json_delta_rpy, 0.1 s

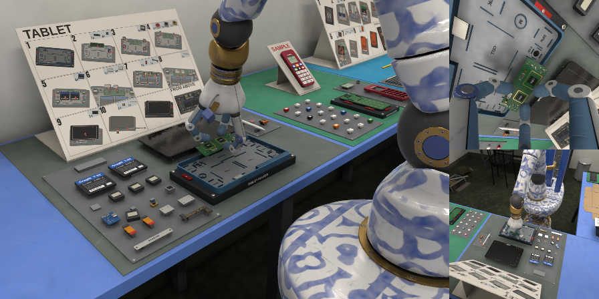R 499 -27 45, 20 -3 -98, 98 0 20, 34, tips 0 -29 133, 20 13 132, -19 13 132. Base. Camera -84 497 419, 65 -61 -45, -68 -73 -1

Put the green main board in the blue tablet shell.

{"arm": {"position": {"x": 0.1, "y": -1.0, "z": -3.8}, "rotation": {"roll": -0.4, "pitch": -0.1, "yaw": -0.4}, "grip": 0.14}}
